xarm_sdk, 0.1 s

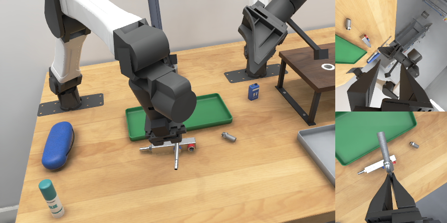R 362 -26 103, -14 28 -95, 29 93 23, 8. L 351 157 215, 39 -81 -45, 60 -15 79, 50. Camera 910 -123 565, -79 11 -61, 19 98 -7
right.set_servo_cartesian([361.9, -26.4, 102.5, 166.3, -12.5, 165.4])
right.set_gripper_position(92)
left.set_servo_cartesian([351.3, 156.8, 215.2, 119.7, 25.2, 39.3])
left.set_gripper_position(562)

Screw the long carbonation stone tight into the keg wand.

right.set_servo_cartesian([345.7, -23.7, 97.0, 166.7, -8.1, 180.5])
right.set_gripper_position(42)
left.set_gripper_position(559)
